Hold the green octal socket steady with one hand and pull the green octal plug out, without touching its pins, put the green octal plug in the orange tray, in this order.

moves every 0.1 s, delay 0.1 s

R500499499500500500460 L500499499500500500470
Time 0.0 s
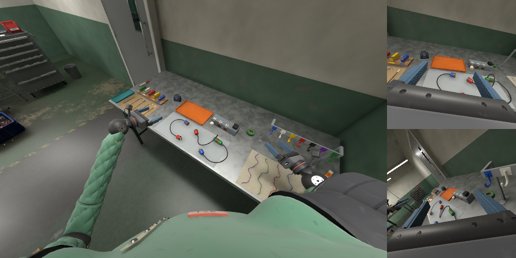C550 R599638341462508592587538533110e588658171 L440634393562524574576504435110e377671241

R497501501500499498460 L505501499500503501500
R492505504500498496460 L514504499500507503500
R486511508499497493471 L524507500500511505500
R481515511499496491500 L532509501500515506500
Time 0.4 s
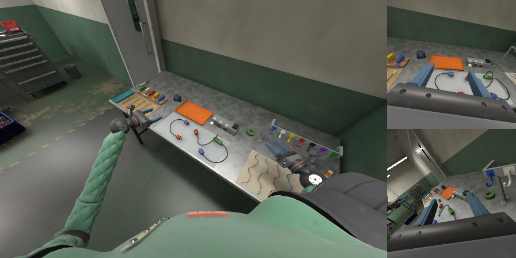C550 R596640342461510591588534534070e589658172 L444635394566526570571506430080e376670243

R480517512499495490500 L537512501499518508500
R479517512498494489500 L538512501499519508500
R478517512498494489500 L537512500499518508500e501491535
R479517512498494489500 L536512499499518508500e505492535
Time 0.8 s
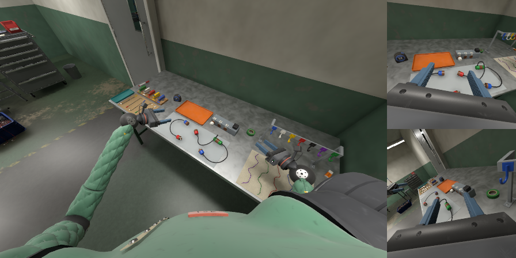C550 R586648348455519587589520541058e595660177 L462642394580536549547513413080e373665258

R479517512498494490500 L536512499499519508500e506490537
R479517512498494490500 L535512500499519508500e507489538
R479517513498494489500 L535513500499518509500e510489540
R480517512498495489500 L534513500499518509500e512489539
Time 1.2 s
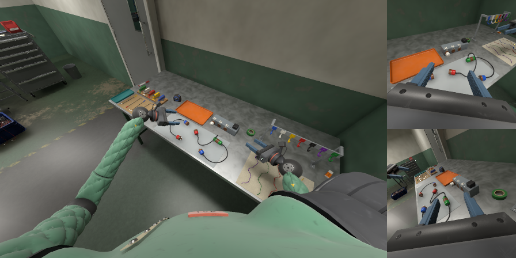C550 R578655354452528583588509547058e598662183 L475647394585545529524516404080e375662269

R480517512498495489500 L534512500499518508500
R480516511498494489500 L533512500499518508500
R479516511498494489500 L534513500499519508500
R480516511498494490500 L533513500499518509500
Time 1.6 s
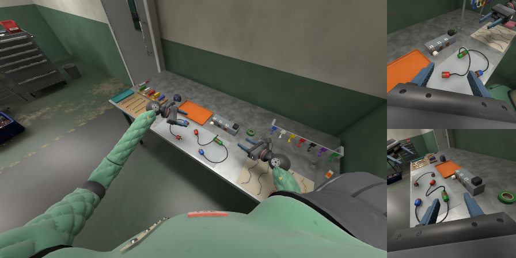C550 R570663359451538578584496554058e601665191 L490653394583555505496515401080e381657285

R481516511498494489500 L533512500499518508500
R481515511498494489500 L533512500500518508500e530485539
R481514511498495489500 L532513501500518509500e532484538
R482514510498495489500 L532512501499518509500e533482538
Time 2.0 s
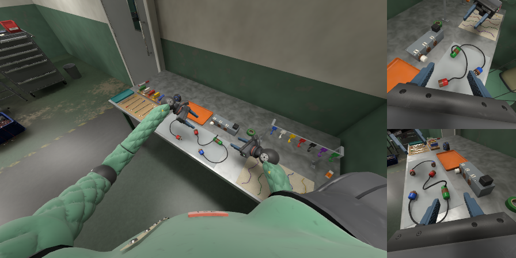C550 R562670364451548573578486561058e603668199 L504659394575564483468513406080e391651300

R483513509498495490500 L532512501499518508500e536480538
R485512508498495491500 L533513501499518508500e539479536
R488508506499496493500 L530511501500517508500e539479533
R491506503499497494500 L526509501500515507500
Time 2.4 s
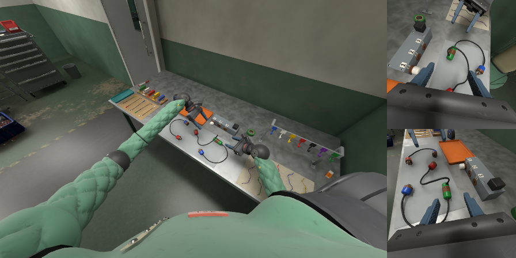C550 R555676368454556568571477567058e603671208 L518666395559572464443506418080e405643315

R493503501500498496500 L521507500500512506500
R496500500 L516505500500509505500
L509502500500506503500
L503500500
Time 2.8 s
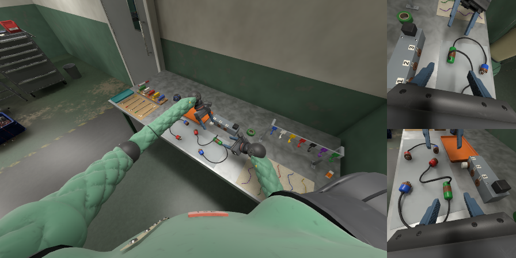C550 R553678369455558567568474568058e603672211 L526669396546576454430500429080e418636325

hold
hold
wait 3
R499497498 L499497498
hold
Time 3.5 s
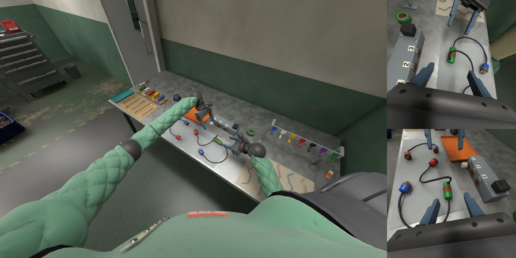C550 R553678369455558567568474568058e603672211 L527669396546576454430500429080e419636325

L499497498
hold
hold
R496504502500500500493 L503507495500500500477
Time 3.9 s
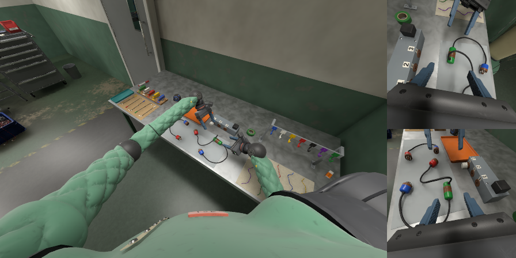C550 R553678369455558567568474569058e603672211 L527669396546576455430500429080e418636325

R493509505 L507516491500500499500
R491512506 L509523488499500499500
R490513507 L509524488499500499500
R490514508 L510525488
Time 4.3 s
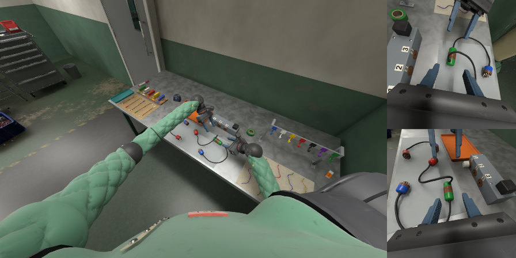C550 R550682371455559567568474569051e601673212 L530676392546575454430500429057e420638323

R490514508 L510525488499499499500e513512491
R490514507 L510524488
R490514507 L511525487499500499500
R492512506 L510521489500500499500
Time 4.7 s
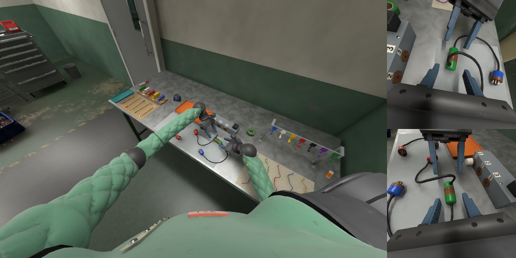C550 R546689375455559567568474569051e597675215 L534688387548574453430500429057e423643319

R493510505 L508517491500500499500
R494508504499499500500 L505514492500500499500
R495505503 L503510494
L501504497
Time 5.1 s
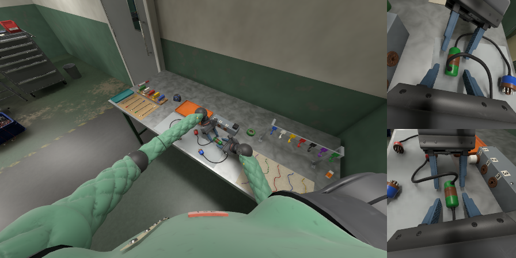C550 R544693378454559566568475569051e595677218 L537695384549573452430500429057e426646317

hold
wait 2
R499499499
R499500499500500500460 L499498499500500500460
R499501499500500500460 L499499499500500500460
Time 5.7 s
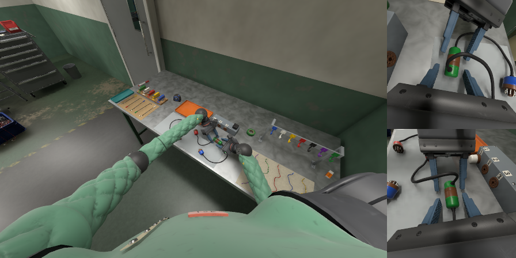C550 R544694378454559566568475569051e595677219 L538696384549573452430500429057e427647316

R499501499500500500460 L499500499500500500460
R499500499501500499460 L500500499500500500469
R499500499500500500490
R499500499500500500490
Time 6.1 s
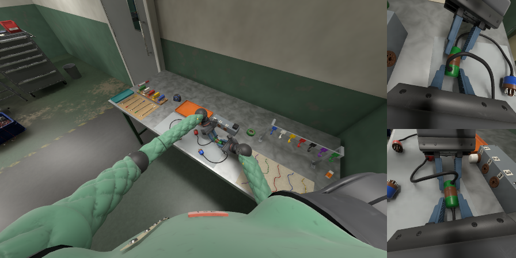C550 R544694378454559567568474569030e595677219 L538696384549573452430500429030e427647316

R499500499500500500490
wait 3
R499500498 L498500501
R500500498 L496500503
R500500497 L493499505
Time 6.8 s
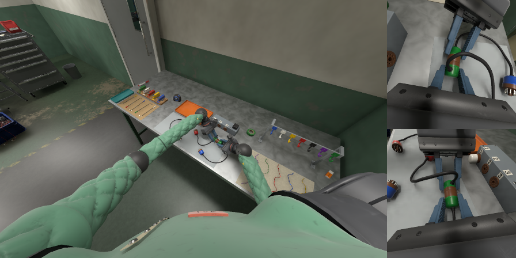C550 R544694378454559567568475569030e595677219 L538696384548573452429500429030e427646317

L491499508
L488499510
R502500496 L487499511
L486499512
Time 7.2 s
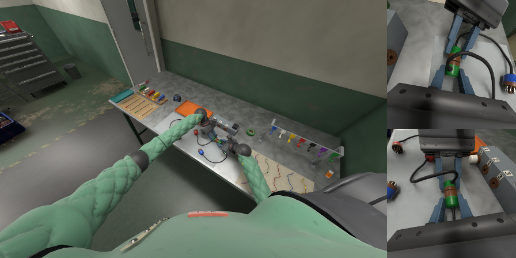C550 R543694379454558567568474569030e594677219 L537696385549572451429500429030e427646317

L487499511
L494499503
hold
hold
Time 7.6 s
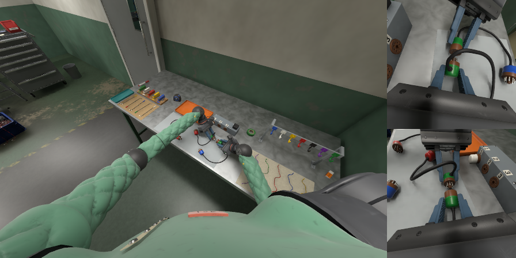C550 R544694378454558567568475569030e596677218 L533696389549573452430500429030e426644318

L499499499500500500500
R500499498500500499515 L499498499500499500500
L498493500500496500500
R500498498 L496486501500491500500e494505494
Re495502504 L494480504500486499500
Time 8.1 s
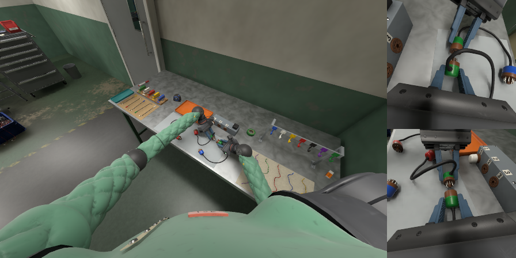C550 R544694378454559567568474569044e595676218 L532695389550573454433500426031e423646317

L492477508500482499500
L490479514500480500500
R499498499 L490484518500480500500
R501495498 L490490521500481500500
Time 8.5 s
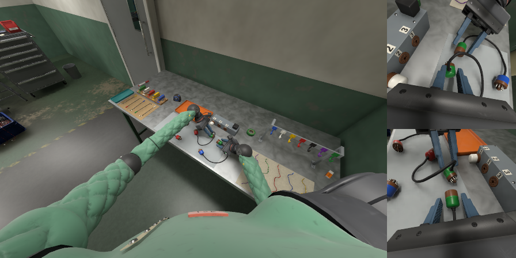C550 R544694378454559567568474569045e595677218 L529687394561573469455500411005e416648313

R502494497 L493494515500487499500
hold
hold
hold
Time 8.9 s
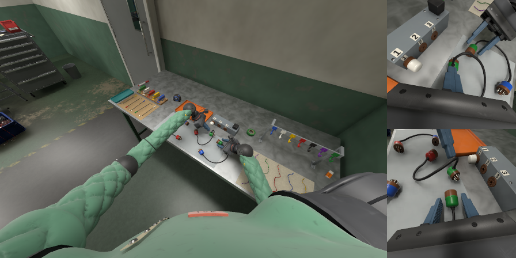C550 R545693377454559567567474569045e595677217 L527685399565573478469500405000e414649311

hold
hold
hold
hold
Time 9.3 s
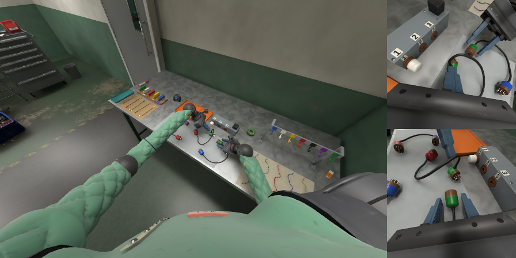C550 R545693377454559567567474569045e595677217 L527685399565573478468500405000e414649311

hold
L499498499500500500540
L499498499500500500540
L499498499500500500540
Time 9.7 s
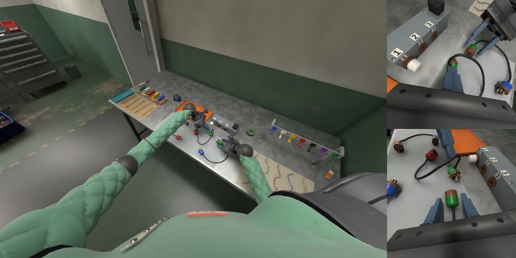C550 R545693377454559567568474569045e595677217 L527685399565573478468500405010e414649311

L500499499500500500536
hold
hold
L501502498
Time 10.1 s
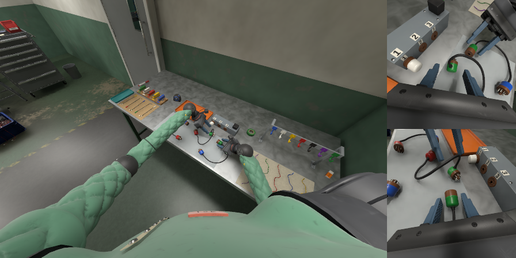C550 R545693377454559567568474569045e595677217 L527685399565573478468500405057e414649312

L504509496
L507516494500501500500
L509520493
L509519493501501500500
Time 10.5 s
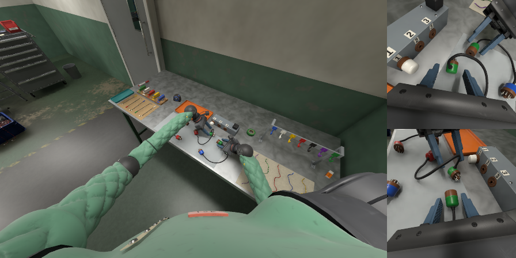C550 R545693377454559567568474569045e595677217 L529691398565573477468500405057e416650311

L507514494
L504507496
L501502498
hold
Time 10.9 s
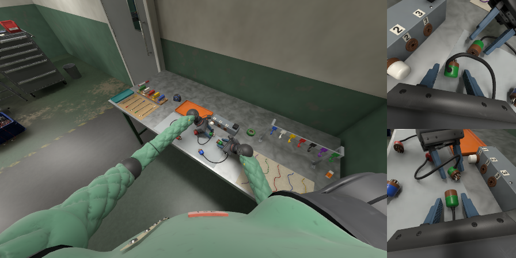C550 R545693377454559567568474569045e595677217 L532696396565573477467500406057e418652310

hold
L500498499500500500460
L501498499500500500460
L501498499500500500460
L500499499500500500460
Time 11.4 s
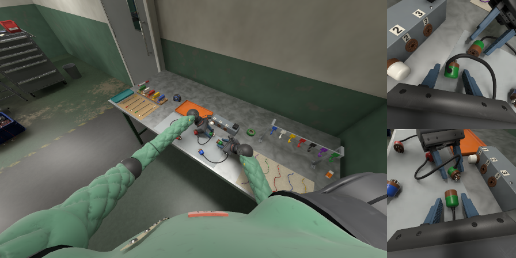C550 R545693377454559567568474569045e595677217 L533696396565573477467500406042e418652310

L499499499500500500468
hold
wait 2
R500497499 L497492499500496500500
L495485501500491500500
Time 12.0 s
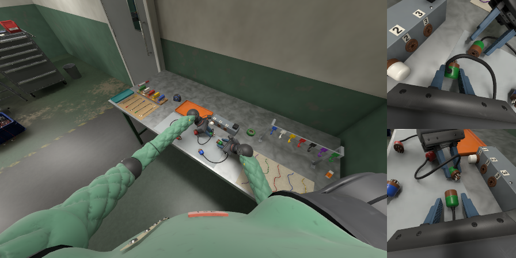C550 R545693377454559567568474569045e595677217 L532696397565573478467500405030e418652310

R499497499 L493477504500486500500e490505492
L492473506500483500500e490505491
L490475512500482500500e491503493
R500498498 L490479518500481500500
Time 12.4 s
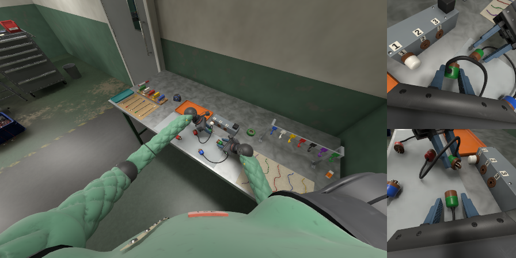C550 R545692377454559567568474569045e595677217 L529687399568573492488500401030e413654306

R502494497 L490487522500481500500
R505489494 L489492525501481500500
R508483491 L488495526501481500500
R511478488 L489496527501481500500
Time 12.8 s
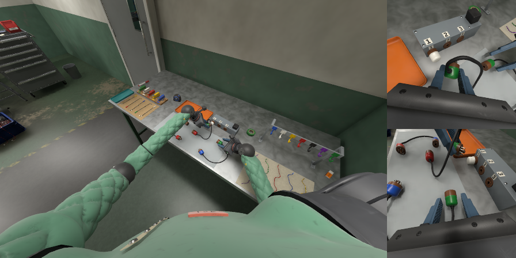C550 R546690375454559567567474569045e596676217 L525683409567573510516500401030e411654305

R513473486 L489497527500481500500
R514473485500500500512 L489498527500481500500e511503500
R513475486 L489498527501481500500
R510478489 L489499526501481500500
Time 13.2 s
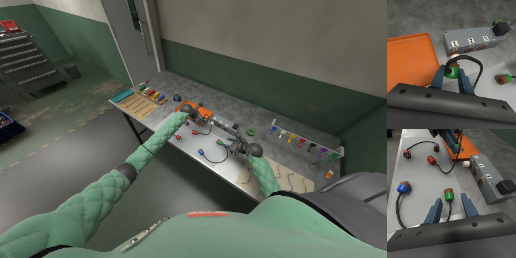C550 R552679370454559567568474569045e602673213 L521682421562573528542499409030e412655304

R507482491 L489498528501481500500
R505487493 L489501527500481500500
R502493496 L490504525500481500500
R501497498 L490508524500480500500
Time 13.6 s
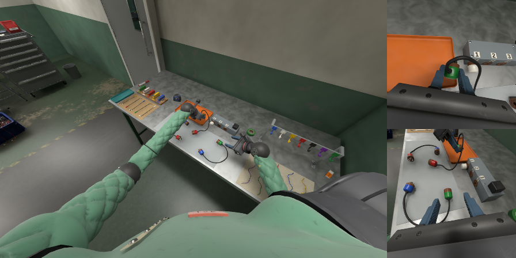C550 R555673367454559567568474569057e606671210 L516683435551573546568499426030e418656305

L491514520501481500500
L492519516501481501500
L495520510500483501500
L497519505500486500500
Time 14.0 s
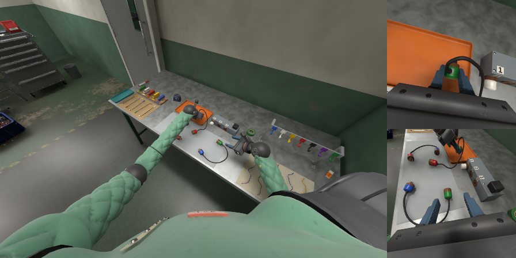C550 R555673367454559567568474569057e606671210 L513691442536573557585500447030e427658303

L499515502500489500500
L498509501501493501500
L499503500
L499501499500499500500
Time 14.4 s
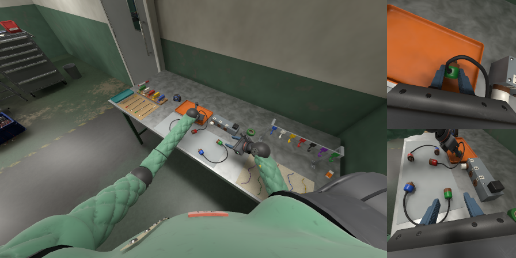C550 R555673367454559567568474569057e606671210 L512696443530573562590500456030e431660301

hold
hold
L500499498500500500522
hold
hold
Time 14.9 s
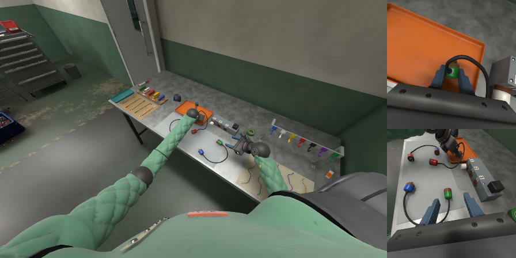C550 R555673367454559567568474569057e606671210 L513696443529573562590500457032e431660301

L499498499
L498497498
L496490493e494499501
L493482485e488501497
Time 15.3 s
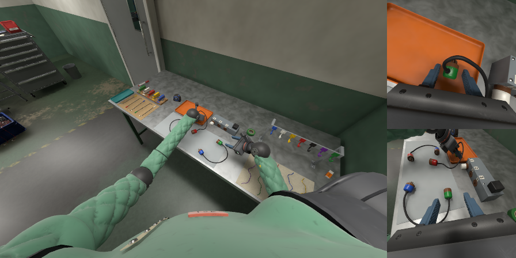C550 R555673367454559567568474569057e606671210 L512695443529573561590500457052e430660301

L489471477e483504491
L486464471e480506488
L486459471
L486459472
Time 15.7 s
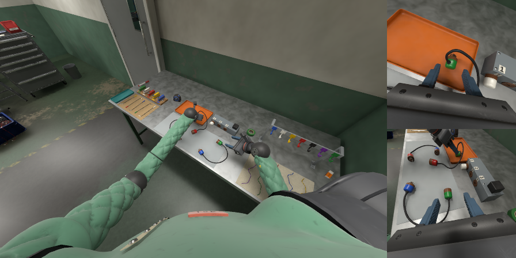C550 R555673367454559567568474569057e606671210 L508686435529573562590500457052e423663296

L489464476
L492472482
L495482490
hold
